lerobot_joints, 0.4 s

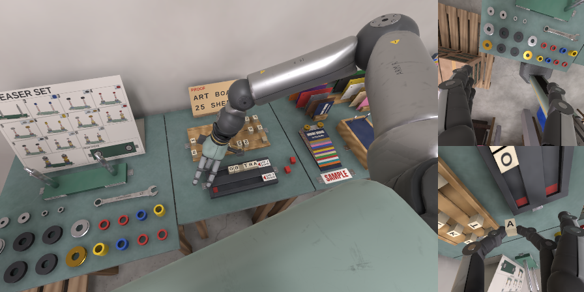R joints 91 45 -118 116 -44 -9 4, 461 -120 884, 11 33 -94, -88 47 6, 13, tips 0 -15 145, 23 85 142, 0 16 146, -23 87 141. L joints 11 129 -4 127 -71 35 -143, 347 444 1177, 0 0 -100, 0 -100 0, 126, tips 0 76 145, 23 -74 147, 0 -74 147, -23 -74 147. Torso joints 795. Base. Head -23 56. Camera 119 -27 1509, 51 -22 -83, -39 -92 0
{"right_j1.pos": 91.0, "right_j2.pos": 44.7, "right_j3.pos": -118.3, "right_j4.pos": 115.9, "right_j5.pos": -44.0, "right_j6.pos": -9.3, "right_j7.pos": 3.7, "right_grip.pos": 10, "right_thumb_x.pos": 0.0, "right_thumb_y.pos": -15.3, "right_thumb_z.pos": 144.8, "right_index_x.pos": 23.0, "right_index_y.pos": 85.3, "right_index_z.pos": 141.6, "right_middle_x.pos": 0.0, "right_middle_y.pos": 15.6, "right_middle_z.pos": 146.2, "right_ring_x.pos": -23.0, "right_ring_y.pos": 87.2, "right_ring_z.pos": 140.5, "left_j1.pos": 11.1, "left_j2.pos": 129.1, "left_j3.pos": -4.1, "left_j4.pos": 126.6, "left_j5.pos": -71.5, "left_j6.pos": 35.4, "left_j7.pos": -143.0, "left_grip.pos": 100, "left_thumb_x.pos": 0.0, "left_thumb_y.pos": 75.7, "left_thumb_z.pos": 144.9, "left_index_x.pos": 23.0, "left_index_y.pos": -74.1, "left_index_z.pos": 146.5, "left_middle_x.pos": 0.0, "left_middle_y.pos": -74.1, "left_middle_z.pos": 146.5, "left_ring_x.pos": -23.0, "left_ring_y.pos": -74.1, "left_ring_z.pos": 146.5, "t1.pos": 794.6, "forward.pos": 0.0, "left.pos": 0.0, "turn_left.pos": 0.0, "pan.pos": -23.1, "tilt.pos": 56.0}

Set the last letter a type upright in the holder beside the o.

{"right_j1.pos": 95.6, "right_j2.pos": 33.9, "right_j3.pos": -120.4, "right_j4.pos": 112.3, "right_j5.pos": -55.6, "right_j6.pos": -2.4, "right_j7.pos": 4.6, "right_grip.pos": 0, "right_thumb_x.pos": 0.0, "right_thumb_y.pos": -6.3, "right_thumb_z.pos": 140.8, "right_index_x.pos": 23.0, "right_index_y.pos": 80.0, "right_index_z.pos": 144.5, "right_middle_x.pos": 0.0, "right_middle_y.pos": 2.0, "right_middle_z.pos": 140.8, "right_ring_x.pos": -23.0, "right_ring_y.pos": 78.9, "right_ring_z.pos": 144.8, "left_j1.pos": 11.2, "left_j2.pos": 129.1, "left_j3.pos": -4.2, "left_j4.pos": 126.6, "left_j5.pos": -71.5, "left_j6.pos": 35.4, "left_j7.pos": -143.0, "left_grip.pos": 100, "left_thumb_x.pos": 0.0, "left_thumb_y.pos": 75.7, "left_thumb_z.pos": 144.9, "left_index_x.pos": 23.0, "left_index_y.pos": -74.1, "left_index_z.pos": 146.5, "left_middle_x.pos": 0.0, "left_middle_y.pos": -74.1, "left_middle_z.pos": 146.5, "left_ring_x.pos": -23.0, "left_ring_y.pos": -74.1, "left_ring_z.pos": 146.5, "t1.pos": 794.9, "forward.pos": -0.1, "left.pos": -0.1, "turn_left.pos": 0.0, "pan.pos": -22.9, "tilt.pos": 56.0}
